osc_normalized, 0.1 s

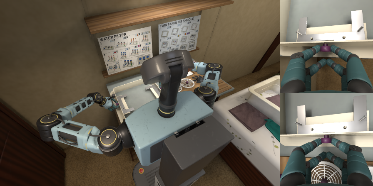R 469 -283 46, -16 39 -91, 98 -5 -19, 19, tips 19 -17 130, 19 18 131, -19 6 127, -19 -6 127. L 488 139 41, 14 -52 -84, -98 4 -19, 19, tips 19 15 131, 19 -20 131, -19 -6 127, -19 7 127. Base. Camera -188 204 828, 64 -27 -72, -44 -90 -6

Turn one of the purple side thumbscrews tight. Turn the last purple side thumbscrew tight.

[0.000, -0.002, -0.002, 0.007, 0.128, -0.004, 0.93, 0.000, 0.000, 0.000, 0.000, 0.000, 0.000, 0.000, 0.000, 0.000, 0.000, 0.000, 0.000, 0.007, 0.005, 0.000, -0.004, -0.127, -0.001, 0.92, 0.000, 0.015, 0.004, 0.000, -0.016, 0.007, 0.000, -0.014, 0.005, 0.000, 0.014, 0.005, 0.000, 0.000, 0.000]
